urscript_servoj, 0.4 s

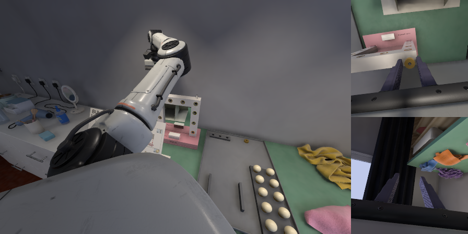R joints 103 56 -113 133 -151 93 -72, 527 -310 234, 78 -38 -50, 44 90 0, 56. L joints 116 34 81 48 70 99 143, 308 724 309, 0 0 -100, -75 66 0, 37. Torso joints 397. Base. Head 65 33. Camera 108 81 566, 35 76 -55, 91 -42 0
servoj([1.8049, 0.9808, -1.9796, 2.3196, -2.6344, 1.6179, -1.2637]) # right
rq_move(144) # right
servoj([2.0263, 0.5979, 1.4193, 0.8422, 1.2135, 1.7365, 2.4968]) # left
rq_move(181) # left
set_torso([0.397])
set_base([0.000, 0.000, 0.0000])
set_head([1.1348, 0.5767])

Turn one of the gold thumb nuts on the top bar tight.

servoj([1.8047, 0.9810, -1.9798, 2.3189, -2.6345, 1.6170, -1.2639]) # right
servoj([2.0259, 0.5892, 1.4196, 0.8576, 1.2144, 1.7282, 2.4831]) # left
rq_move(248) # left
set_base([0.000, 0.000, -0.0002])
set_head([1.1327, 0.5768])
